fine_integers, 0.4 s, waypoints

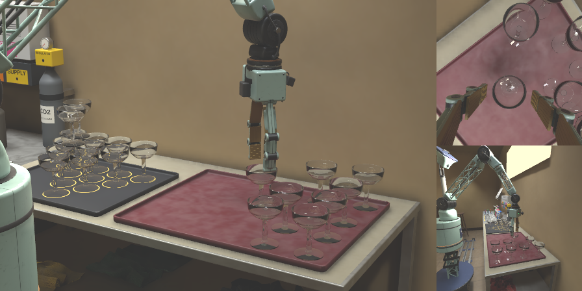R 680 -390 923, 0 0 -100, -76 -64 0, 106. Base. Camera -1003 -1030 1459, 88 40 -27, 42 -91 1
68033,-38963,92276,-28466,13238,-15,10616,0,0,0

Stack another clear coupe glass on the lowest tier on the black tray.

68029,-38957,89246,-28408,13362,-15,10616,-4,-8,-2
